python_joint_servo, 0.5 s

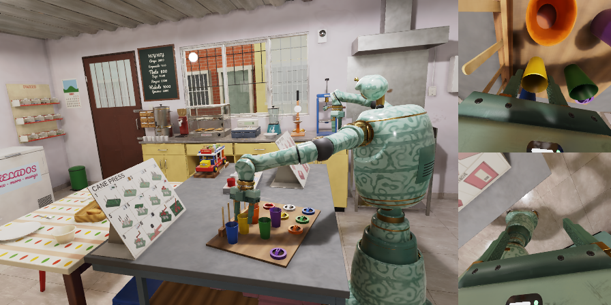R joints 121 42 -89 109 155 -124 97, 430 -174 1130, -1 0 -100, 26 -97 0, 110. L joints 98 103 -101 55 113 -88 -91, 181 828 926, -5 20 -98, -94 -34 -2, 47. Torso joints 302. Base. Camera -610 1439 1413, 79 -57 -21, -59 -80 -7
right.servo_j([2.118, 0.730, -1.549, 1.902, 2.711, -2.167, 1.701])
right.gripper.move(0.110)
left.servo_j([1.702, 1.805, -1.769, 0.953, 1.973, -1.528, -1.595])
left.gripper.move(0.047)
torso.move(0.302)
base.move(0.000, 0.000, 0.000)

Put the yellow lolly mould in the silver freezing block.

left.servo_j([1.683, 1.830, -1.561, 0.996, 1.954, -1.735, -1.507])
left.gripper.move(0.043)
